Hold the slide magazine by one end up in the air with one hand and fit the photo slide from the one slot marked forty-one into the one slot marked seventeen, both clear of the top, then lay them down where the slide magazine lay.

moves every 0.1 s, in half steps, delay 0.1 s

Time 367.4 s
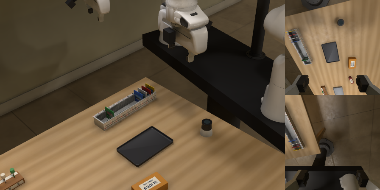C535 R445652601500600500449500586080e520565688 L519643508500600500551500414080e629566550

hold
R504504498 L494504502500508500500
R512508495498498502500 L484508505498520502500
R525520487498496504500 L470516511498540504500
R539528480496496506500 L457524516498560508500
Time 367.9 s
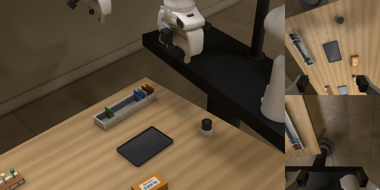C535 R447653600499600499448500586080e520565688 L517644509499600499541500409080e628565550

R553542470494494508500 L443534520500576510500
R567550467492492510500 L433536523500586510500
R574558461492492512500 L429538525501592512500
R578560459492492512500 L429538527503594512500
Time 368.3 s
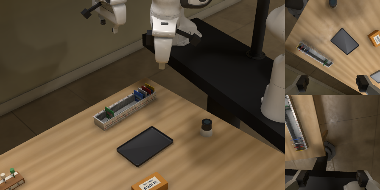C535 R459663593493600494444501583080e523565688 L504652513493600502482500402080e619565544

R578560459492490512500 L429538527505594512500
R578558459492490512500 L429540527508594510484
R578560459490490510500 L429540525510594508500
R580562459490490510500 L429538527512592508500
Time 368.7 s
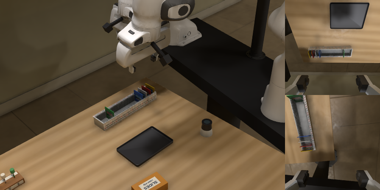C535 R476676584485598488439500579080e523566684 L489660519491599513420501439080e604566539

R578562461492490512500 L431538527514592507500
R576560459492490512500 L433538525514592503500
R564564461492492508500 L431540525512592501500
R550572462492492506500 L431538527512592499500
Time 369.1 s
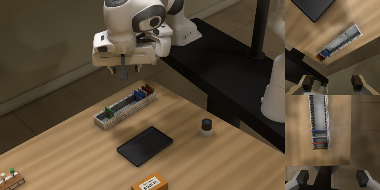C535 R493689575478596481434499575080e518568674 L474668525503597525400501507064e584573535

R527574469494494506500 L437536523512586497500
R507570476 L447532518510572496500
R497554484498498500500 L461522512506552498500
R492536490 L476514509504532498500
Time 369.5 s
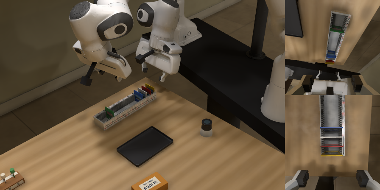C535 R498704569475594477431500573080e511575660 L461676530522594525423500564064e564586531

R494516496 L488506505502516500500
R498506498
L500500500500500500500
hold
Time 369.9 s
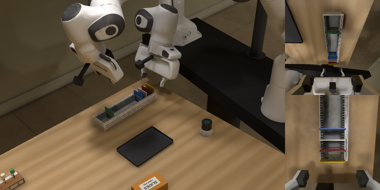C535 R498708568476594476431500572080e509578656 L458677531525594524431500572064e559591531

R498500500
R498504498
R496514496
R492526494
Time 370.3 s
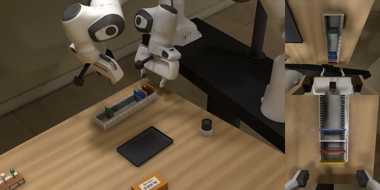C535 R497708568476594476431500572080e508578655 L459677531525594524431500572064e559591531

R490536492
R490542490
R490544490
R490538492
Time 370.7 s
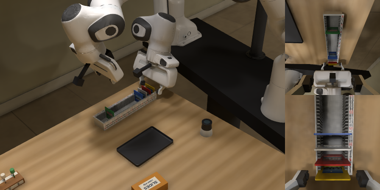C535 R495716566476594477431500572080e506583649 L459677531525594524431500572064e559591531

R492528494
R496514494
R498506498
hold
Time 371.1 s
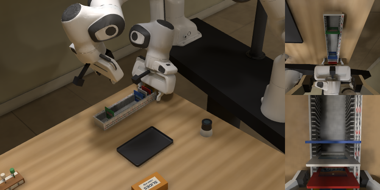C535 R494722565476594476431500572080e505588645 L459677531525594524431500572064e559591531

R500500500500500500460
R500500500500500500460
R500500500500500500460
hold
hold
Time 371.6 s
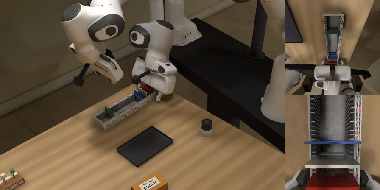C535 R494722565476594476431500572069e505588644 L459677531525594524431500572064e559591531

R500500500500500500460
R500500500500500500490
R500500500500500500490
R500500500500500500490
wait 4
R500490500
R500478500
R500458500
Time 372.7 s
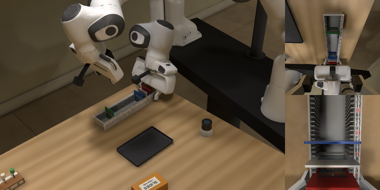C535 R494721565476594477431500572057e505587645 L458677531525594524431500572064e559591531

R500442500
R500426500
R500422500
R498426500
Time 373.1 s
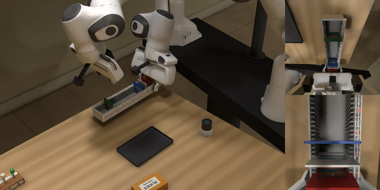C535 R494709565476594477431500572057e506581653 L458677531525594524431500572064e559591531

R500436500
R500454500
R500472500
R498486498
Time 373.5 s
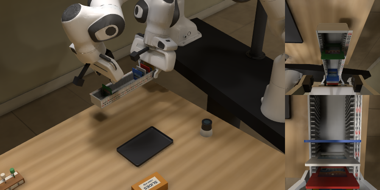C535 R494696565476594477431500572057e510574662 L459677531525594524431500572064e559591531

hold
R500500500498500502500
R500500500
hold
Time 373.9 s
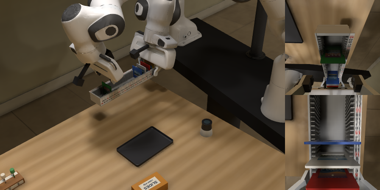C535 R494694565475594476431500572057e511574663 L459677531525594524431500572064e559591531

hold
hold
L500510502
L500520502
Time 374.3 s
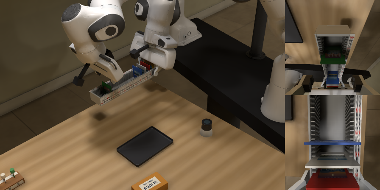C535 R494694565475594476431500572057e511574663 L459677531525594524431500572064e559591531

L500532500
L498536500
L498534500
L500524500
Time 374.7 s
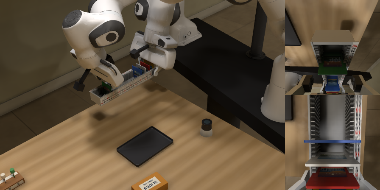C535 R494694565475594476431500572057e511574663 L458683531525594524431500572064e558593530

L500512500500502502500
L500504500
hold
L500500500500500500495
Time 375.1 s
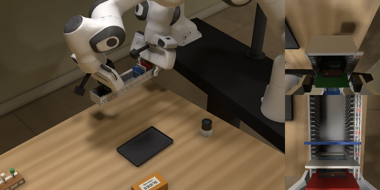C535 R494694565475594476431500572057e511574663 L458687531525594523432500573064e557594530

L500500500
hold
hold
hold
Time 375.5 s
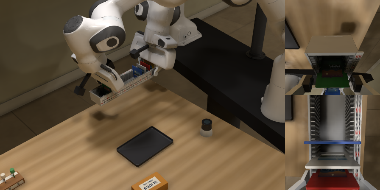C535 R494694565475594476431500572057e511574663 L458687531525594523432500573064e557594530

L500500500500500500495
hold
L500500500500500500495
hold
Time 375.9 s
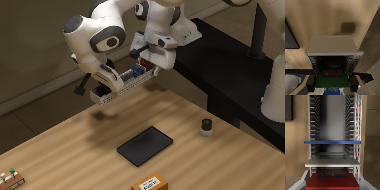C535 R494694565475594476431500572057e511574663 L458687531525594523432500573054e557594530

L500500500500500500495
hold
hold
hold
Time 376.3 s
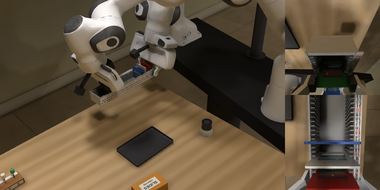C535 R494694565475594476431500572057e511574663 L458687531525594523432500573050e557594530

hold
L500490500
L500478500
L500464500
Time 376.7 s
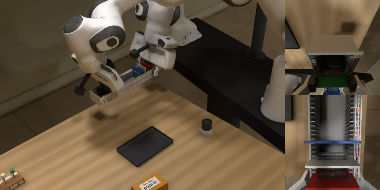C535 R494694565475594476431500572057e511574663 L458686531525594524432500573050e557594530

L500460500
L500460500
L502466502
L515476515
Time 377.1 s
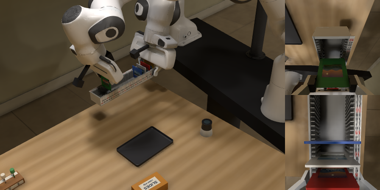C535 R494694565475594476431500572057e511574663 L458678531524594523432500573050e559591530

L531484529
L550490548
L563498563
L571504567
